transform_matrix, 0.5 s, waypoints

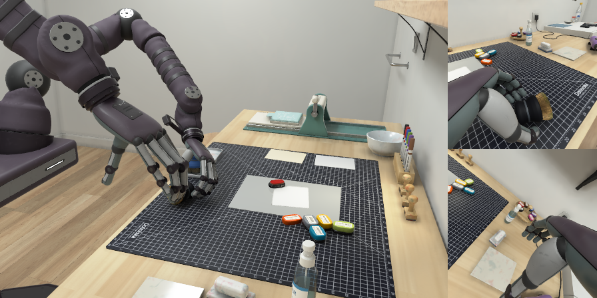R 622 -195 234, 0 0 -100, 100 0 0, 114, tips 15 -24 137, 21 109 141, 4 109 141, -13 110 136, -28 111 118. L 538 192 33, -16 -56 -82, -93 37 -7, 64, tips 15 -3 140, 21 -82 140, 4 -82 140, -12 -82 136, -27 -85 120. Camera 930 -747 527, -27 90 -35, 96 29 1
right matrix: 0.000 1.000 -0.002 0.622 1.000 0.000 -0.001 -0.195 -0.001 -0.002 -1.000 0.234; gripper: 0.114; thumb: 0.015 -0.024 0.137; index: 0.021 0.109 0.141; middle: 0.004 0.109 0.141; ring: -0.013 0.110 0.136; little: -0.028 0.111 0.118
left matrix: -0.342 -0.925 -0.163 0.538 -0.743 0.373 -0.556 0.192 0.575 -0.069 -0.815 0.033; gripper: 0.064; thumb: 0.015 -0.003 0.140; index: 0.021 -0.082 0.140; middle: 0.004 -0.082 0.140; ring: -0.012 -0.082 0.136; little: -0.027 -0.085 0.120

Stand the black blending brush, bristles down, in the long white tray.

right matrix: 0.000 1.000 -0.001 0.622 1.000 0.000 -0.001 -0.195 -0.001 -0.001 -1.000 0.234
left matrix: -0.342 -0.926 -0.163 0.538 -0.744 0.372 -0.555 0.192 0.575 -0.069 -0.816 0.032; gripper: 0.049; thumb: 0.015 -0.008 0.140; index: 0.021 -0.072 0.140; middle: 0.004 -0.072 0.140; ring: -0.012 -0.072 0.136; little: -0.027 -0.075 0.120
